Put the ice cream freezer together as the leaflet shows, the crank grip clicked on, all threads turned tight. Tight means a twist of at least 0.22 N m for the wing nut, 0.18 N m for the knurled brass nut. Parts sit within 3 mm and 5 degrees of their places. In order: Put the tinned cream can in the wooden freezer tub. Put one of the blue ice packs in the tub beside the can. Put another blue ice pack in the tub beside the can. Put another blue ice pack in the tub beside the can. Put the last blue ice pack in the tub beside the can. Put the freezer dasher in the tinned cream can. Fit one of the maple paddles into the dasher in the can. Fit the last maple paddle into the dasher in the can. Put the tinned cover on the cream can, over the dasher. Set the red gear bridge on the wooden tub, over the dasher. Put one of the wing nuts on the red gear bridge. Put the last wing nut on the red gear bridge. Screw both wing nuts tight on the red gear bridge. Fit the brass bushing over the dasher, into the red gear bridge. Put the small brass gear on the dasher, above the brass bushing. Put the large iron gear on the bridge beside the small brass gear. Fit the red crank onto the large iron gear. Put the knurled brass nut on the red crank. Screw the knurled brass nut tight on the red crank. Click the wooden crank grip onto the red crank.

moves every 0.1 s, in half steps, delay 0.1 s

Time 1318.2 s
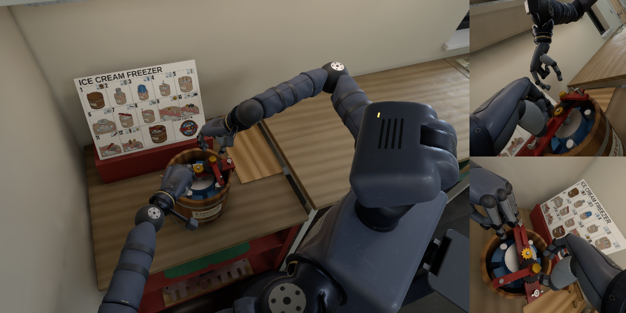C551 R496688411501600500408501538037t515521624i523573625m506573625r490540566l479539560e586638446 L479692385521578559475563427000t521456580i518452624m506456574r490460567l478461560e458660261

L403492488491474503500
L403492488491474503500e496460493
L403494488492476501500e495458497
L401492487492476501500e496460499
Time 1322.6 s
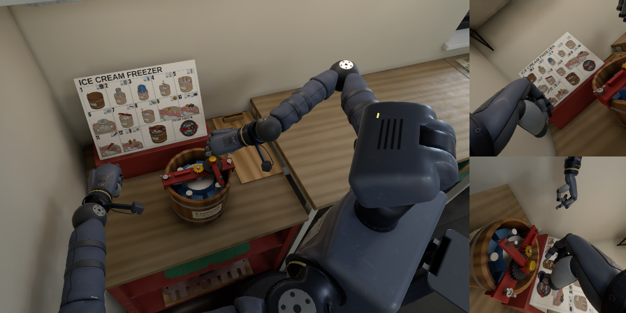C551 R498689409469583545409487460020t515523624i515571625m506544574r490540566l479539559e595637448 L429688379495587550509550414000t521456580i518452624m506456574r490460567l478461560e456643260

R508506497521472506500
R505504496521472506500
R505504496520472504500
R506504498521472506500
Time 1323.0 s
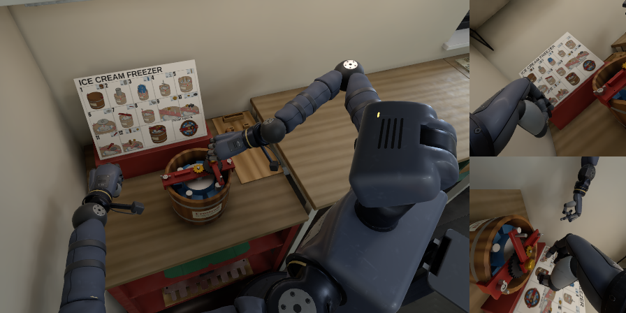C551 R498690408454573550422493438022t515521624i515572625m506544574r490540566l478539559e599636449 L429688379495587550509550414000t521456580i518452624m506456574r490460567l478461560e456643261

R506504498523472505500
R506504498520474504500
R504510499511484502500
R502516499
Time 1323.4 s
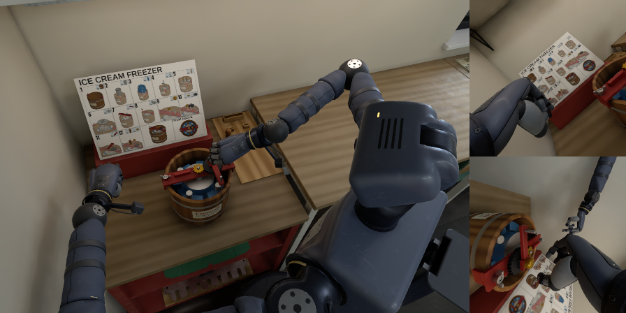C551 R499690408443565551433500425022t515521624i515572625m506544574r490540566l478539559e602636449 L429688379495587550509550414000t521456580i518452624m506456574r490460567l478461560e456643261

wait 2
R500500500
hold
R501502502
R497514503t500506499i500494499m500500499r500500499
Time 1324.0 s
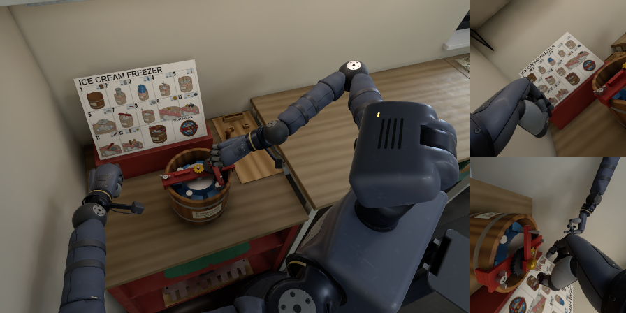C551 R499692408443565550434500425022t515521624i515572625m506544574r490540566l478539559e602637449 L429688379495587550509550414000t521456580i518452624m506456574r490460567l478461560e456643261

R494526506503500501500t500500501i500499500m499500500r500500501
R492530507t500507499i500493499m500500499r500500499l501500499e492516501
R492530507t500498501i500503501m500500501r500500501l501500500
R493526504
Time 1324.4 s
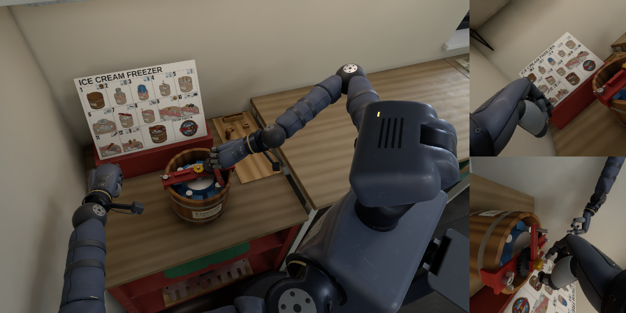C551 R497698410443564551434501425016t515525624i515568625m506544573r490540566l479539559e601641449 L429688379495587550509550414000t521456580i518452624m506456574r490460567l478461560e456643261

R495520504l500500501
hold
R500502500
hold
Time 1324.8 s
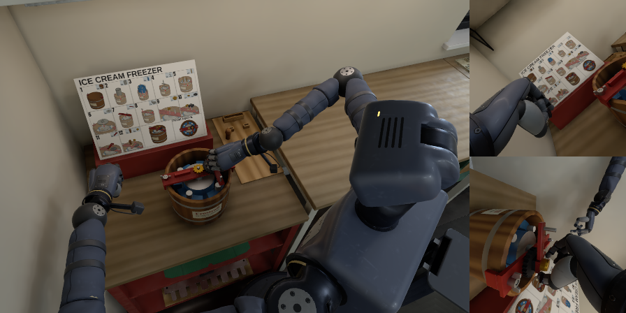C551 R497701410443564551434500425021t515522625i515572626m506544574r490540567l479539560e600643449 L429688379495587550509550414000t521456580i518452624m506456574r490460567l478461560e456643261

R500500500t500507500i500494500
hold
Ri500493500
Rt500506500i500493500
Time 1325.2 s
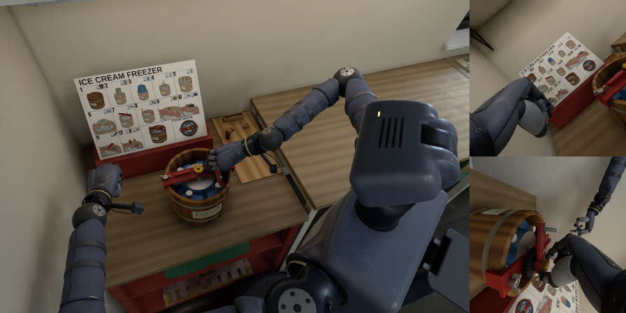C551 R497701410443564551434500425014t515527625i516567626m506544574r490540567l479539560e600643449 L429688379495587550509550414000t521456580i518452624m506456574r490460567l478461560e456643261

Rt500500499i500493500
Rt500506498i500493498r500500499
Rt502518494i503482493m500500497r500500497l500500498
Rt503529490i505473488
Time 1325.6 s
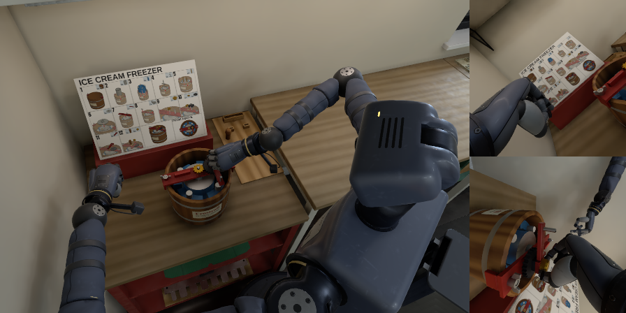C551 R496701410443564551434500425011t515528624i515564626m506544574r490540566l479539560e600643449 L429688379495587550509550414000t521456580i518452624m506456574r490460567l478461560e456643261

Rt503532487i506470486m500500497r500500497l501500497
Rm500500497r500500497
Rm500500497r500500497l501501497
Rt503530488m500500497r500500497
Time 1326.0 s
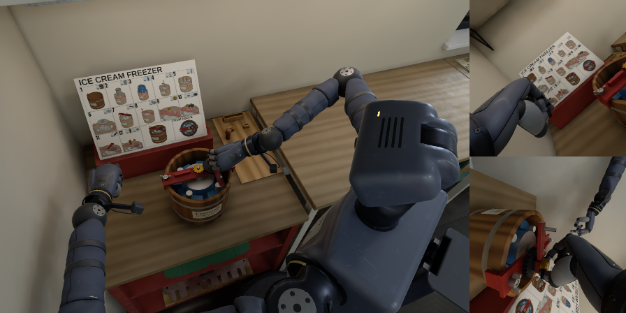C551 R496701410443564551434500425009t516529624i515563625m506544570r490540562l479539557e600643449 L429688379495587550509550414000t521456580i518452624m506456574r490460567l478461560e456643261

Rm500500497r500500497l500500498
Rm500500497r500500497l500500498
hold
Rm500500497r500501498l500501498
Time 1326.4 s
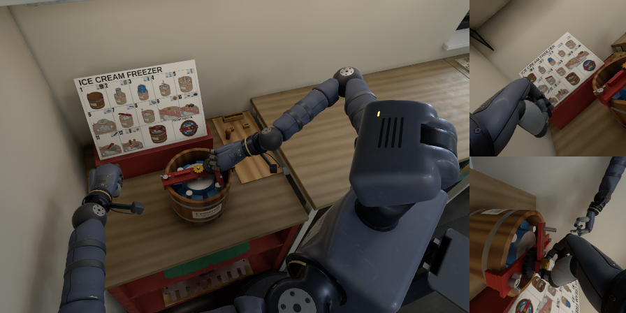C551 R496701410443564551434500425009t516529624i515563625m507544566r490540558l479540553e600643449 L429688379495587550509550414000t521456580i518452624m506456574r490460567l478461560e456643261

hold
hold
Rt502531488m500501498r499501499l500501499
hold
hold
Rr500501499l500500499
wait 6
R500498500500512500500
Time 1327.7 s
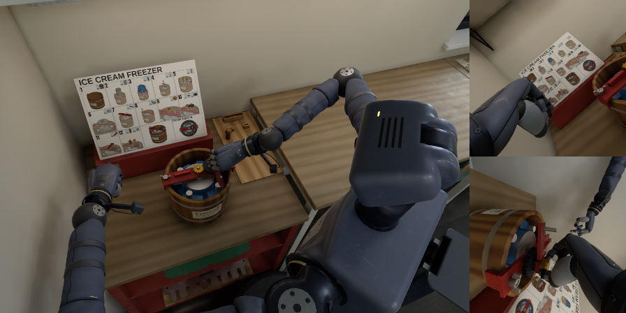C551 R496701410443564551434500425010t515529624i515563625m507545563r490542556l478542551e600643449 L429688379495587550509550414000t521456580i518452624m506456574r490460567l478461560e456643261

R499498498500524500500
R499498496500528500500
R497498497500528500500
R497498499500528500500
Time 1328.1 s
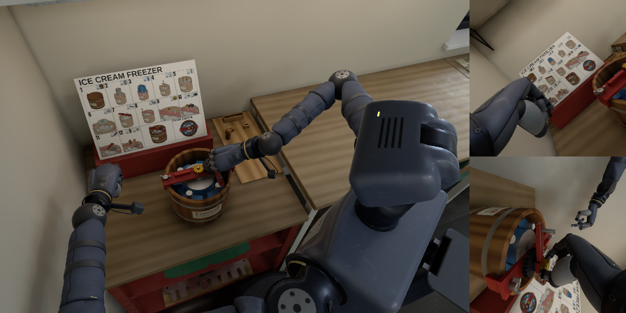C551 R496701410450564558424500434010t514529624i515562625m507545563r490542556l478542551e597646448 L429689379495587550509550414000t521456580i518452624m506456574r490460567l478461560e456643261

R499496498501530502500
R498496501503530501500e456512489
R498496501502528499500t506533487i505473488r500501500
R501496502502520499500
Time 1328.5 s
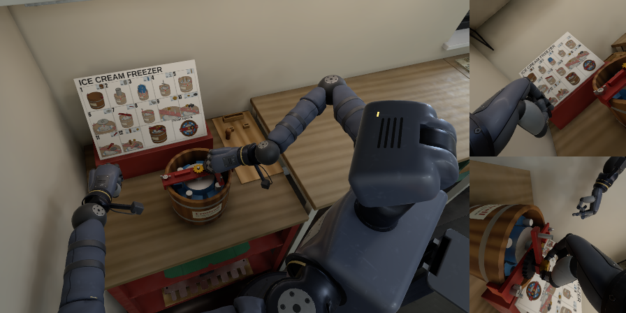C551 R496701409462564567413499451011t512527625i516561624m507545563r490542556l478542551e589650447 L428689379495587550509550414000t521456580i518452624m506456574r490460567l478461560e456643261

hold
hold
R501498504502512499500t508534486
R499498503502522499500
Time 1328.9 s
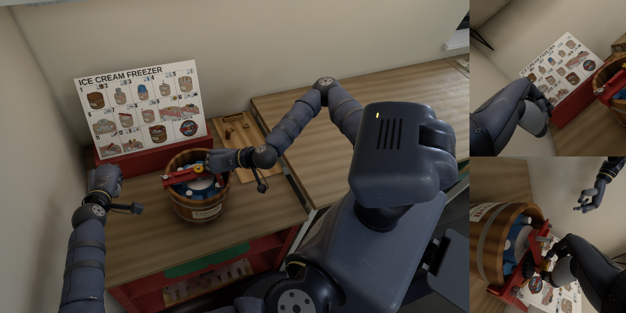C551 R496701409467564569409499458011t512527625i517561625m507545563r490543556l478542551e585651446 L429689379495587550509550414000t521456580i518452624m506456574r490460567l478461560e456643260

R497500505502526499500t508534486
R496500508500526500500e463504485
R496500508500526500500t504531487
R495500510502526499500
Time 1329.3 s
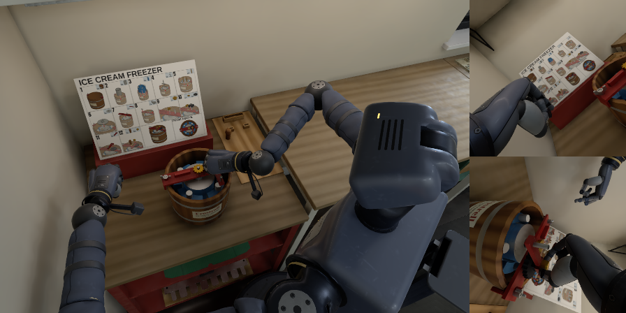C551 R496701409479564573404499472008t516530624i517561625m507545563r490543556l478542551e578653443 L429688379495587550509550414000t521456580i518452624m506456574r490460567l478461560e456643261

R495500510502524499500
R495500510502524499500
R498500511502516499500
hold
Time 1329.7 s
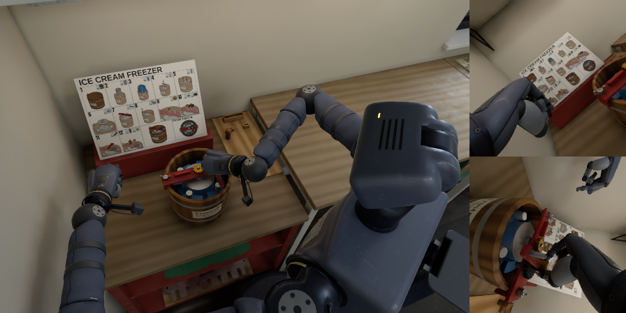C551 R496701408491564576401500489008t516530624i517560624m507545563r490543556l478542551e571655439 L429688379495587550509550414000t521456580i518452624m506456574r490460567l478461560e456643261

hold
hold
R499500511t500515495i501487495
R501500508t500499500i500499500
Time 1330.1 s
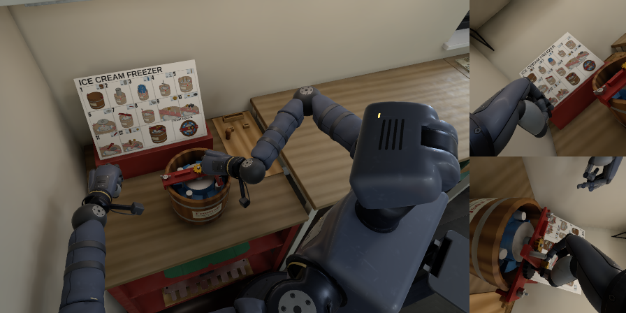C551 R496701408493564576400500491005t518532624i517559624m507545563r490543556l478542551e569655438 L429688379495587550509550414000t521456580i518452624m506456574r490460567l478461560e456643261

R499500504500502500500t500498500i500501500
R501498504t500497500i500503500
Rt500497500i500504500
R501496502t499491500i500509500m500499503r500499502l500499501
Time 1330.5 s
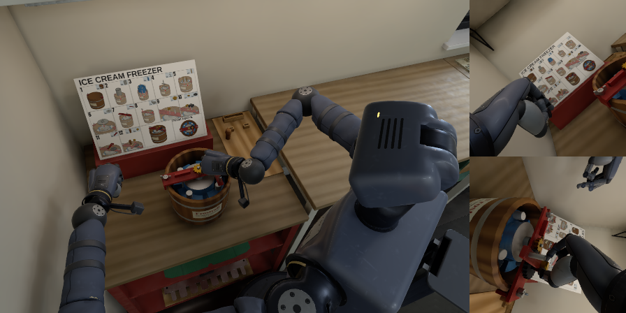C551 R496701408494564577400500492009t518529624i517562625m507545563r490543556l478542551e569655438 L429688379495587550509550414000t521456580i518452624m506456574r490460567l478461560e456643261

R501480496t498489500i499512500m500499507r500498504l501497503
R502464489t497493500i498510500m500498507r500499503l501498505
R502456487i498504501m500499507r500499506e489474498
R500460487t499500501i499500501m500500505r500499505l500500502e489474498
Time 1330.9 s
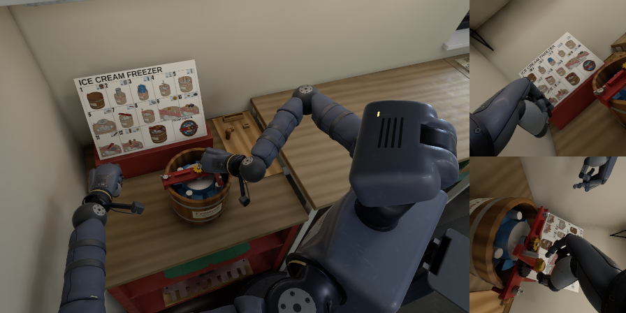C551 R496695407494564577400500492024t516520624i516574625m507543570r490541560l479539554e568652438 L429689379495587550509550414000t521456580i518452624m506456574r490460567l478461560e456643261

R501476491r500499505l500501503
R501492496t500501500i500499500r500500502
Rr500500502l500500503
hold
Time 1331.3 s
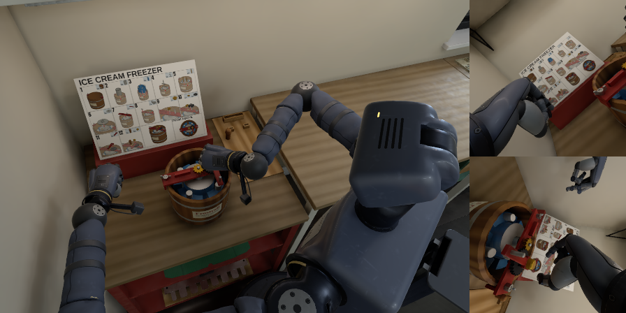C551 R496691405494564577400500492024t515520625i515574626m507544574r490540565l478540557e567650438 L429688379495587550509550414000t521456580i518452624m506456574r490460567l478461560e456643261

hold
hold
Rt499499500i500502500m499500501
Rt499492502i501510502m499501512
Rt499481501i503520501m498510532
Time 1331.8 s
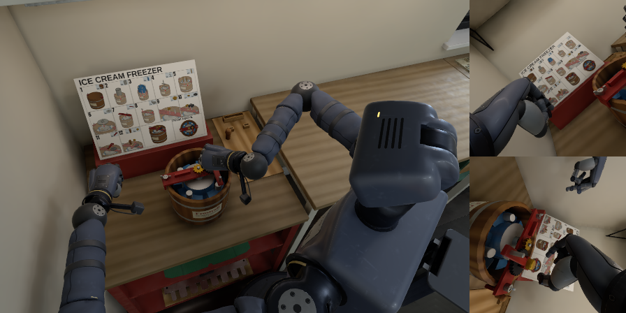C551 R496691405494564577400500492024t515520624i515575626m506543574r490540566l478539559e567650438 L429688379495587550509550414000t521456580i518452624m506456574r490460567l478461560e456643261

Rt500473500i506526499m499539547
Rt501476498i506522497m501561538
Rt501485497i506512497m502551518
Rm502528502
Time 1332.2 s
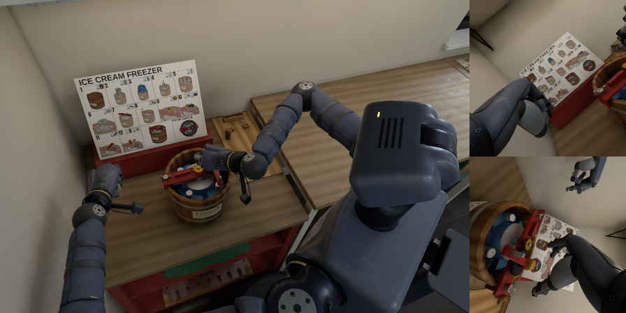C551 R496691405494564577400500492090t515492624i521603625m505590626r490540566l478539559e567650438 L429688379495587550509550414000t521456580i518452624m506456574r490460567l478461560e456643261

hold
Ri500501500
Rm500501500
hold
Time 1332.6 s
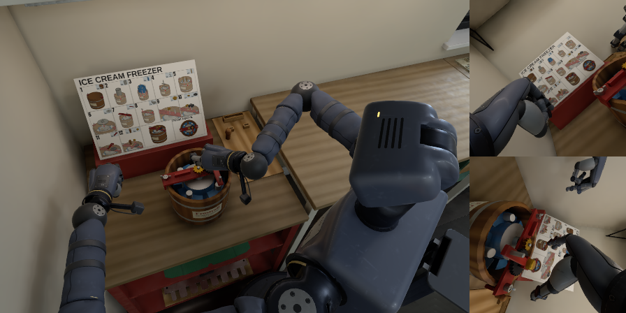C551 R496691405494564577400500492096t516488623i524606624m507606625r490540566l478539559e567650438 L429688379495587550509550414000t521456580i518452624m506456574r490460567l478461560e456643261

hold
hold
R505498528494506502500t499511502i500495501m500495500
R509498558486514503500t499517502i500488501m500488500
R512498585480522503500t500516501i500487501m500488500
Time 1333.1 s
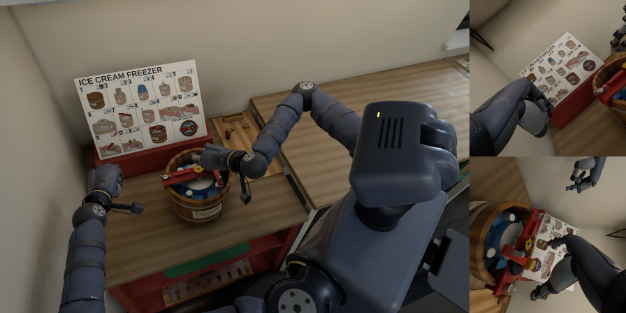C551 R497691409496566575400499495095t515493624i523602625m507603625r490540566l478539559e571650440 L429689379495587550509550414000t521456580i518452624m506456574r490460567l478461560e456643261

R515498601475526502500t500511500i500489500m500488500
R515498607473528503500t500510500i500489500m500488500e573496528
R515500607474528505500t500514500i500489500m500488500e569494523
R514506603474528505500t500507500i500489500m500488500e561496517
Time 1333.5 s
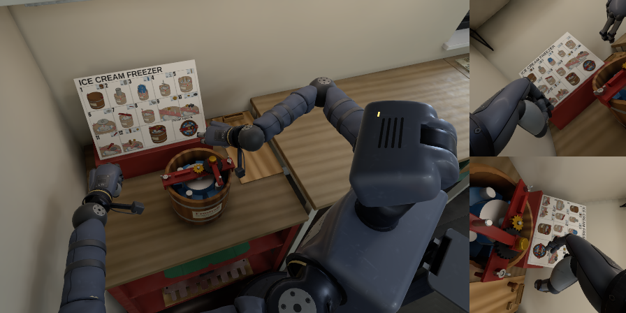C551 R500691427507577563401499512066t515508625i523588626m506589625r490540566l478539559e583650445 L429688379495587550509550414000t521456580i518452624m506456574r490460567l478461560e456643261

R514516599474526505500t500503500i500490500m500489500
R513528595475526508500t500502500i500495500m500495500
R514540592477528512500i500496500m500496500
R514554586477528514500t500503500
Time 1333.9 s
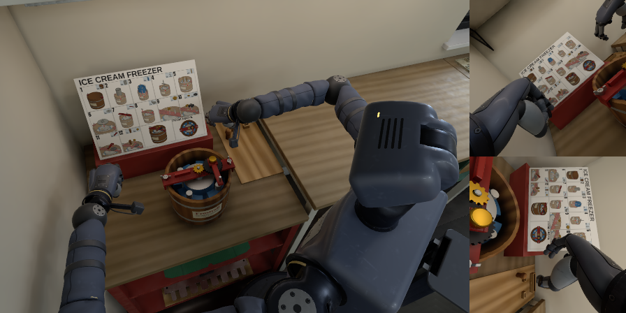C551 R503695448514588545405499532045t515516625i523576626m506576625r490540566l478539559e595651448 L429688379495587550509550414000t521456580i518452624m506456574r490460567l478461560e456643261

R515562582479526513500t500502499i500497499m500497499
R514570580479526513500t501512498i500493499m500493499r500500498l501500499
R514570578478528516500t500501500i501500500m499500500r499500500l501500501e520524497
R514572578478528516500i500502500m500502500e516520497
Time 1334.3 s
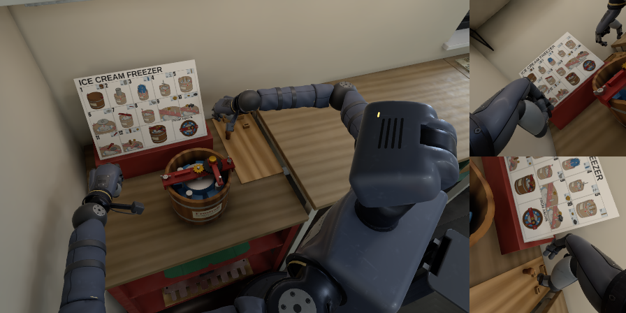C551 R506708465513596526414497551036t515521624i523572625m506572625r490540566l478539559e601657448 L429688379495587550509550414000t521456580i518452624m506456574r490460567l478461560e456643261

R514572578480526515500m500504501r500500501l500500501
R514574578480526515500
R514572573480526515500
R510562556485520511500
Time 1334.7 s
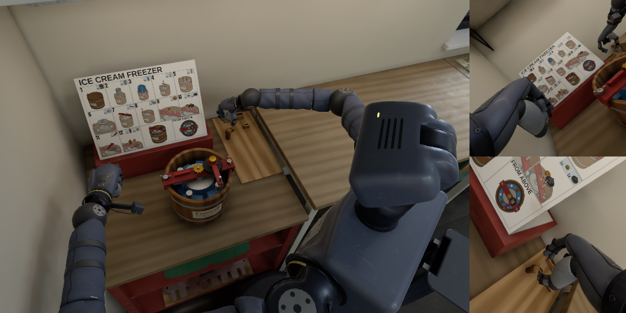C551 R509726484504600506429498570039t515520625i523574625m506574626r490540566l479539560e602664446 L429688379495587550509550414000t521456580i518452624m506456574r490460567l478461560e456643261

R505550532492512507500
R500526513
R501508502
hold
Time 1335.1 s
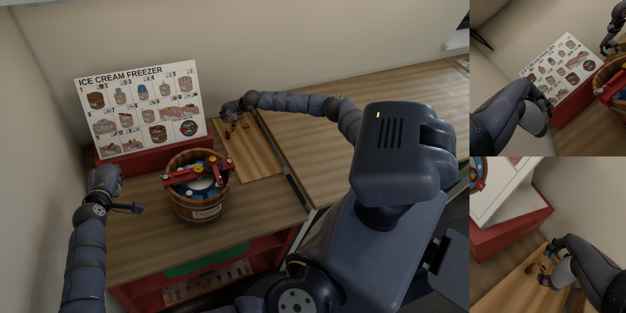C551 R510735490500600500435500576040t515520625i523574625m506574626r490540566l479539560e600667445 L429689379495587550509550414000t521456580i518452624m506456574r490460567l478461560e456643261

R502500499500500500500
hold
R500502500
R499518498
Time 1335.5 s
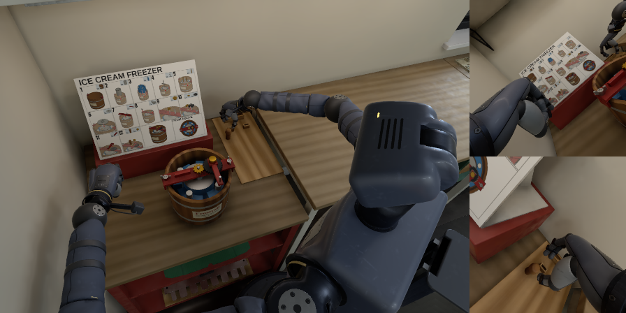C551 R510735490500600500435500576040t515520625i523574625m506574626r490540566l479539560e601667445 L429688379495587550509550414000t521456580i518452624m506456574r490460567l478461560e456643261

R499536496
R499546496499500498500
R499544498
R502540499
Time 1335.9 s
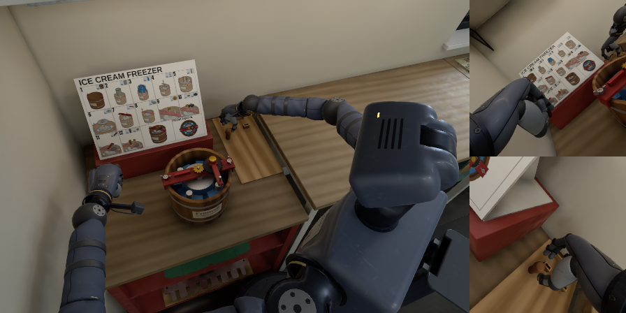C551 R510741489500600500435500576040t515520625i523574625m506574626r490540566l479539560e599670444 L429688379495587550509550414000t521456580i518452624m506456574r490460567l478461560e456643261

R502534499
R500518500
hold
R500500500
